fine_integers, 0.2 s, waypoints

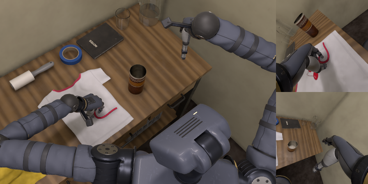R 492 10 446, 0 0 -100, 100 0 0, 96, tips 15 -12 123, 21 106 124, 4 106 125, -13 107 122, -28 104 102. L 385 315 32, 0 0 -100, -71 70 0, 11, tips 15 -28 124, 15 -65 125, 6 -44 75, -10 -40 67, -22 -39 60. Camera -178 184 1200, 51 -4 -86, 7 -99 9
49177,1006,44637,-22235,-22189,1,9600,1492,-1201,12307,2112,10563,12425,393,10631,12533,-1256,10666,12163,-2816,10434,10224,38527,31530,3246,12113,-28969,-53,1104,1509,-2836,12446,1495,-6519,12541,637,-4360,7473,-992,-4007,6658,-2152,-3902,5985

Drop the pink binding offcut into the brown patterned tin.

49173,1019,44638,-22235,-22193,0,9600,1492,-1200,12307,2112,10562,12425,393,10631,12533,-1256,10666,12164,-2816,10434,10224,38509,31449,2829,12130,-28950,-70,1138,1527,-2867,12460,1557,-6525,12552,632,-4352,7474,-998,-4009,6664,-2041,-3898,5944
